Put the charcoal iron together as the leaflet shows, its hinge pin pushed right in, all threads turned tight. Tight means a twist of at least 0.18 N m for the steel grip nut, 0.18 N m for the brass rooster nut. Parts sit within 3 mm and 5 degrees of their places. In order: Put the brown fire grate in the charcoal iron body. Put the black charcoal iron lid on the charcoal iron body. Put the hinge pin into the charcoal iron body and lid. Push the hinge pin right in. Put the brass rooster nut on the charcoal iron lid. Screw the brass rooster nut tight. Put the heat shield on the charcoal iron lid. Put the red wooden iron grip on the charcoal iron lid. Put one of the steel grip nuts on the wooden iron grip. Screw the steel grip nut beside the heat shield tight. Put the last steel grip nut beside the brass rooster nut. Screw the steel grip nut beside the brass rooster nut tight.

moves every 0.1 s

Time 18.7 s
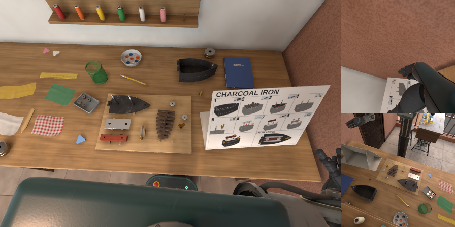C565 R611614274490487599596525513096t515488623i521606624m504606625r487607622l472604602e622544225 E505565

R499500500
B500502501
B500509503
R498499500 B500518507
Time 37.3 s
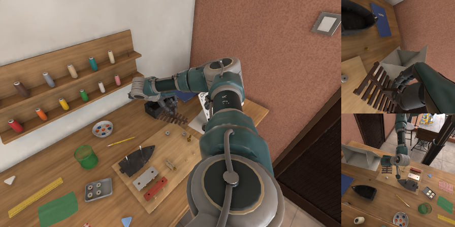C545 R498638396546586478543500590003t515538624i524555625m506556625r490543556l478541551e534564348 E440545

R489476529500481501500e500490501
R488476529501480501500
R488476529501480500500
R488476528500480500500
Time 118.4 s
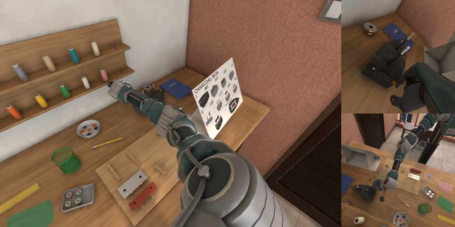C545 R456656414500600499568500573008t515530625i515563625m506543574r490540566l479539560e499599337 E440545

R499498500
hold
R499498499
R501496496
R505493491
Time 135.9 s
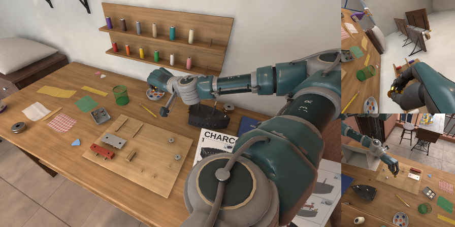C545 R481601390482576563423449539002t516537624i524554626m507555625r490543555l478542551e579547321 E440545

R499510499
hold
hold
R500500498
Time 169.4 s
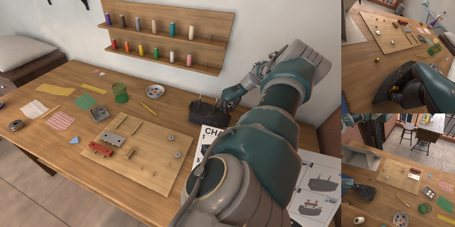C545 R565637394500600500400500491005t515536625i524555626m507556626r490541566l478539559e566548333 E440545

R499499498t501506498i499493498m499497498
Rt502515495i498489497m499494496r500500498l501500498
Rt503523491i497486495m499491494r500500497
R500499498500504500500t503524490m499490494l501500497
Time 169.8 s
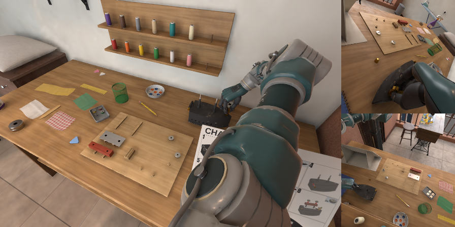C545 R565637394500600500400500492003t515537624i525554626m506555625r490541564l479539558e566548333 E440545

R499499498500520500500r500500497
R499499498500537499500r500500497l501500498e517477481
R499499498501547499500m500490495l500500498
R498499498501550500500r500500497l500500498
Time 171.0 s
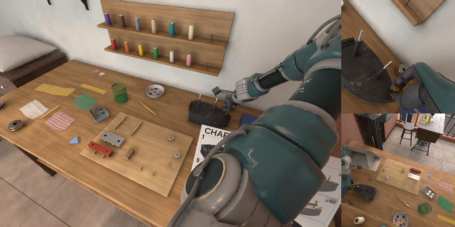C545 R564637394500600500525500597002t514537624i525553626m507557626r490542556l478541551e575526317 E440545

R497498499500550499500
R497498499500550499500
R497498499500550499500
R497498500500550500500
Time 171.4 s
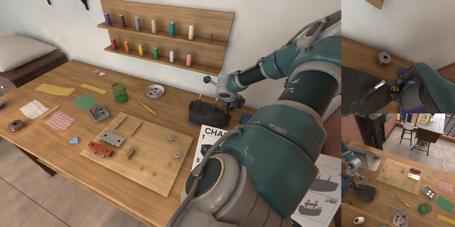C545 R565637394500600500581500558002t514537624i525553626m507557626r490543556l478541551e571530323 E440545

R498498500500550500500
R497498500500547500500t507522491i496488495
R497498500500531500500
R497497500500513500500
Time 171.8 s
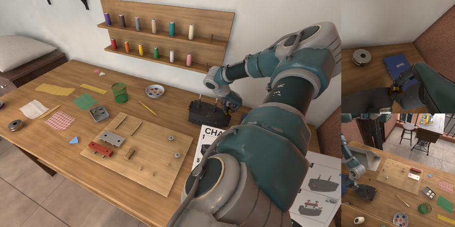C545 R565637394500600500600500509003t514537624i524553626m507557626r490543556l478541551e567539329 E440545

hold
hold
Rt505517494i497490496m499490495
Rt502506499i499497499m500497499
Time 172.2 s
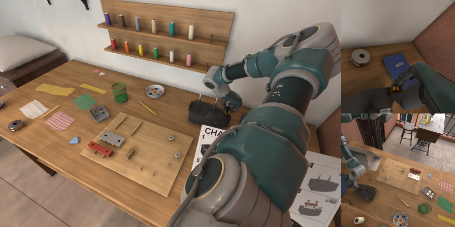C545 R565637394500600499600500508003t515537624i524554626m507557626r490543556l478541551e567539330 E440545

Rt500499500i500501500m500501500
Rt500499500i500501500m500501500
Rt500498499i500501499m500501499
Rt500497499i500501499m500501499
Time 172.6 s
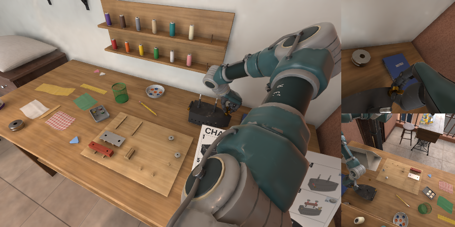C545 R565637394500600500600500508008t514536624i525556626m507560626r490543556l478541551e567539330 E440545

Rt500494500i500506499m500505499r500499501l500499501
R499500500t500491500i500514499m499510499r500499502l501498503
Rt500493501i499512500m499508500r500498506l501498505
Ri499506500m499503500r500499504
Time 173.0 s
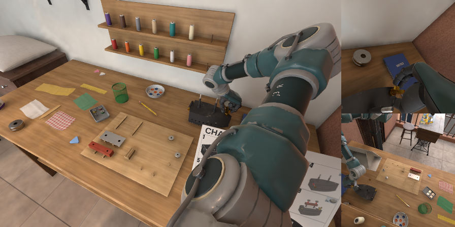C545 R565637395499600500600501508027t514527624i524569625m507569625r490542560l479539555e567539330 E440545

Ri499499500m500499500r500498506
Rt501500500m500498500r500499505l500500503
hold
R500495499l500500503
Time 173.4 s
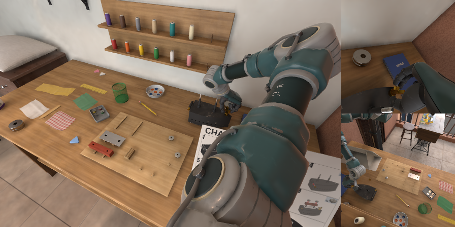C545 R565637395499600500600501508025t515527624i523567625m506567625r490540565l479539558e567539330 E440545

R500489499
R499484499
R499483497r500500501
R497484493
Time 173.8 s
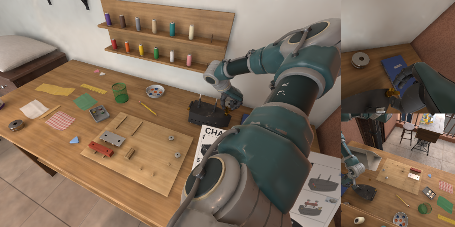C545 R565632394499600500600501508025t515527624i523567625m506567625r490540566l478539559e569537329 E440545

R495487489500496500500
R496492490500478500500
R498497494500458500500
R500499497500447501500
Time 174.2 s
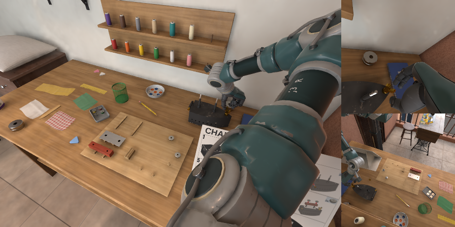C545 R563628392500600500589500545025t515527624i523567625m506567625r490540566l478539559e572530323 E440545

R499499498500445501500
R499500498500444501500
R499500498499443501500
R499500498500443501500
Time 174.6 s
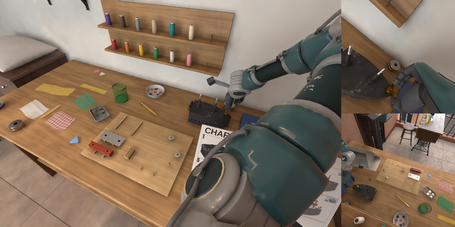C545 R563628391500600499532501595025t515527624i523567625m506567625r490540566l478539559e575521314 E440545

R500500499500444501500
R500500499500444501500
R500499500500444501500e482500521
R499500499500443501500
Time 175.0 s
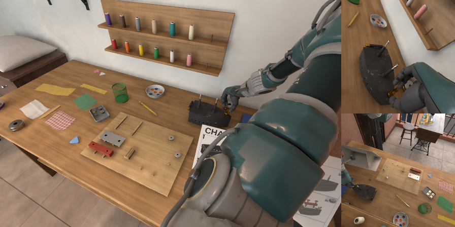C545 R563628391500600500464500593025t515527624i523567625m506567625r490540566l478539559e570517317 E440545

R499500498500443501500
R500500498500444501500
R499500499500444501500
R499500499499444500500
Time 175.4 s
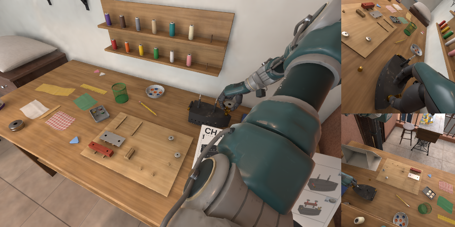C545 R562629391500600501405500531025t515527624i523567625m506567625r490540566l478539559e568527325 E440545

R499500500499447500500
R502501503499466500500
R504504507500486500500
R504507507500498500500
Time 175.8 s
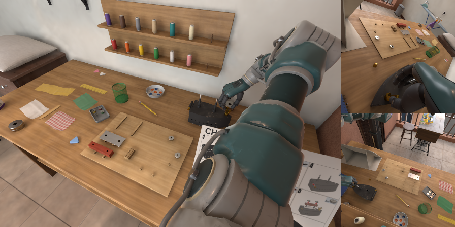C545 R564630392500600500400500491025t515527624i523567625m506567625r490540566l478539559e565538332 E440545

R503511505
R501514502
R500515501
R499513499
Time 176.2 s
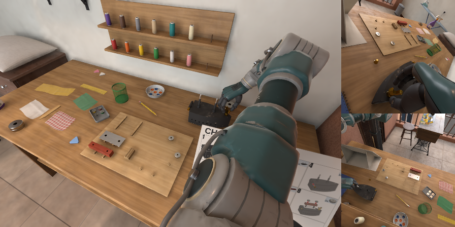C545 R565635394500600500400500492025t515527624i523567625m506567625r490540566l478539559e563545334 E440545

R499508499
R499504498
hold
hold
hold
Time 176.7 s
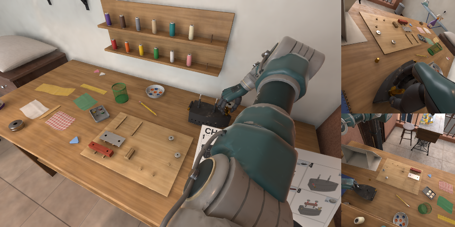C545 R565637394500600500400500492025t515527624i523567625m506567625r490540566l478539559e563547335 E440545

R499499498500495500500t500505500i500495500m500495500
R499499498500491500500
R499499498500489500500t500505500i500495500m500495500
R499499498500489500500t500504500i500495500m500495500
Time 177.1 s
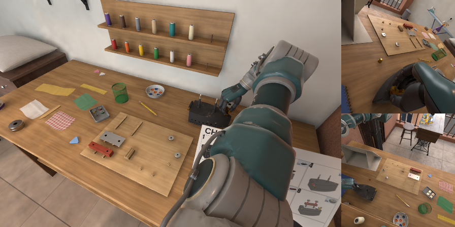C545 R565637394500600500402500480015t515532624i523562625m506562625r490540566l478539559e562549336 E440545

R499499498500493500500t500504500i500495500m500495500
R498499498500497500500t500504500i500495500m500495500
Rt500504500i500495500m500495500
Rt500504500i500495500m500494500
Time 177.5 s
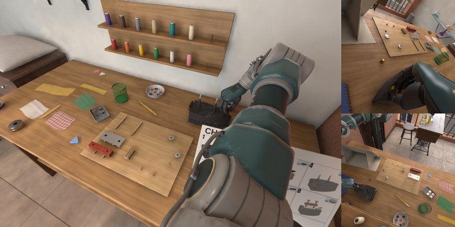C545 R565637394500600500403500475006t515535625i524557626m507557626r490540566l478539559e561551337 E440545

Rt500501500i500497500m500499500
Rt500509497i499496498m499496497r500500499l500500499
Rt502518493i498492496m499492495r500500497l501500497
R500500498500503500500t502523490i497489495m499489494
R499499498500517500500r500500497
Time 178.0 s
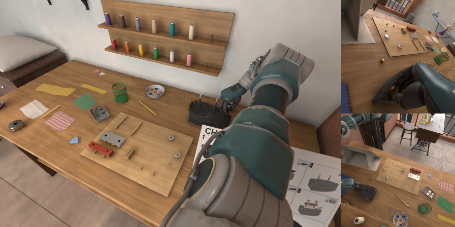C545 R565637394500600500403500476003t515537624i524555625m506556625r490540564l479539558e561551336 E440545

R498499498500532500500i498488495m499488494r500500497l501500498
R498499497501541500500l501500498
R498498497501543499500r500500497l500500498
R498498497500543499500t503522491i497490496r499500497l500500498
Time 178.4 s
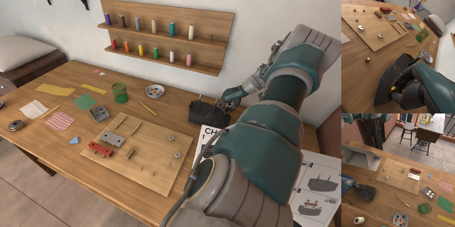C545 R564637394500600500404500526002t514537624i524554625m506556625r491540561l479539555e565538331 E440545

R498498498500543500500
R498498498501543500500t504522491r500501497l500501498
R498498498501543499500
R498498498500543499500
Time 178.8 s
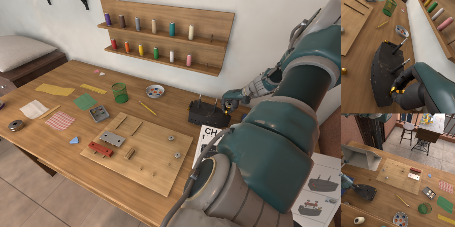C545 R564637394500600500435500576003t514537624i523554625m506556625r490541558l479540552e568527324 E440545

R498498498500543500500
R497498498501543500500t505522491r499501499l500501499
R497498498501543499500e528514477
R497498498500542499500
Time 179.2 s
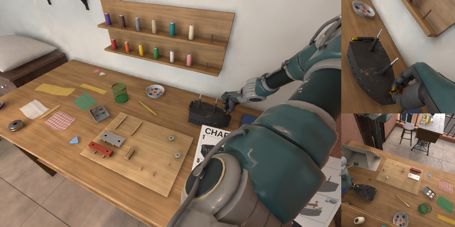C545 R564637394500600500491500600003t514538624i523555625m506556626r490542557l478541551e577527315 E440545

R497498499501542499500r500501499l500501499
R497497499501542499500
R497497500501543500500
R497497500500543500500
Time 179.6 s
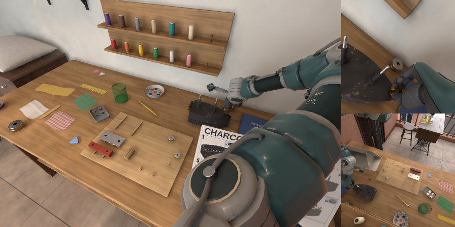C545 R564637394500600500548500588003t515538624i523555625m506557626r490542556l478542550e581534314 E440545

R497497500500543499500
R497497500500543499500
R498497500500543499500
R498497501501543499500
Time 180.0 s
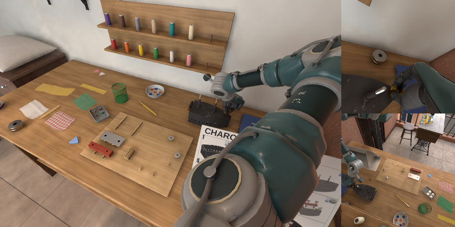C545 R565638394499600499589501545003t515538624i523555626m506557626r490542556l478542550e576540322 E440545

R498496500500540499500t504520492i498488495m499486493r500501500
R497496500500526500500
R497497500500511500500
hold
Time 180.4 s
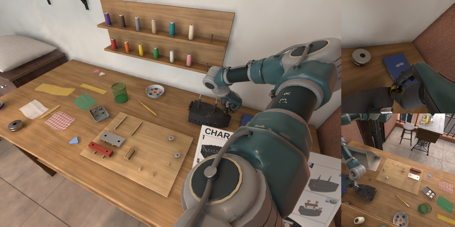C545 R565638393500600499600500508003t515538624i523555626m505556626r490543556l478542550e571545327 E440545

hold
hold
Rt501511497i499494498m500494497
Rt499500500i500499500m500500501
Rt500499500i500501500m500501500
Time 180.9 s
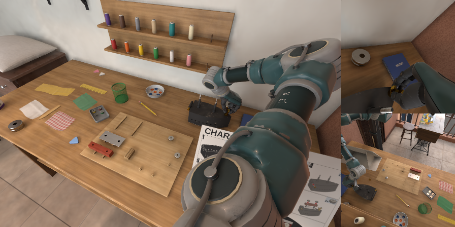C545 R565638393500600499600500508004t516538624i523557626m505557626r490543556l478542550e571545328 E440545

R498497501t500498499i500501499m500501499
Rt500498500i499501500m500501499
Rt500497500i499502499m500502499
Rt500492500i500509499m500509499r500498504l500499503
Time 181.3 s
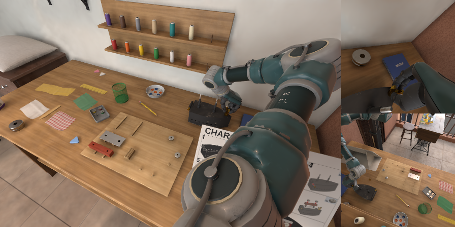C545 R565637394500600499600500508009t515535624i523559626m505559626r490543556l478542550e572545328 E440545

Rt500492500i500510499m501510499r500499503
Ri501507500m501506500r500498507l501498506
Ri501502500r500500504l500499503
Ri501499500r500500504l501498503
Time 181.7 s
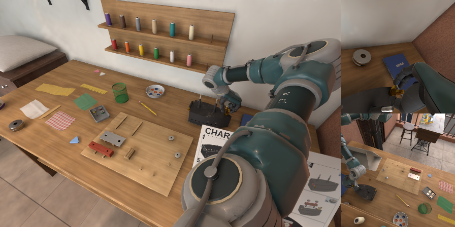C545 R565637394500600499600500509025t515528624i523568625m506568625r490541561l478540555e572545328 E440545

Rr500500502l501499503
R499497499r500500502
R499492499
R500487499r500499501l500500501
